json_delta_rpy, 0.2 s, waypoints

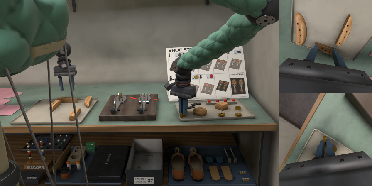R 719 -302 31, 0 0 -100, 37 93 0, 9. L 745 341 92, 0 0 -100, -39 92 0, 48. Base. Camera -509 -623 507, 88 38 -29, 38 -92 -5

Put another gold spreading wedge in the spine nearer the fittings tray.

{"right": {"position": {"x": 0.0, "y": 0.0, "z": 1.7}, "grip": 0.00}, "left": {"position": {"x": -0.2, "y": 0.0, "z": 0.2}, "rotation": {"roll": 0.0, "pitch": 0.0, "yaw": -0.1}}, "base": {"forward": 0.0, "left": 0.2, "turn_left": 0.0}}
